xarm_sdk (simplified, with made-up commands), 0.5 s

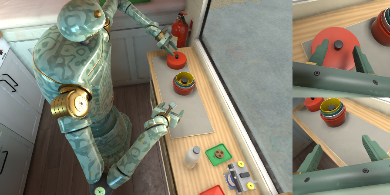R 492 -117 186, 36 77 -53, 90 -43 0, 86. L 519 388 104, 72 -33 -61, -41 -91 0, 53. Base. Camera 419 -558 901, -6 57 -82, 100 7 -3
right.set_servo_cartesian([492.0, -116.6, 185.9, 179.9, -58.0, 64.8])
right.set_gripper_position(667)
left.set_servo_cartesian([519.3, 388.3, 104.2, -179.6, -52.6, -24.7])
left.set_gripper_position(409)
base.move(0.0, 0.0, 0.0)

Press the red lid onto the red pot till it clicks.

right.set_servo_cartesian([492.2, -116.7, 185.8, 179.8, -58.0, 64.8])
left.set_servo_cartesian([519.5, 392.5, 102.0, -180.3, -53.4, -23.1])
base.move(-0.1, 0.1, 0.0)
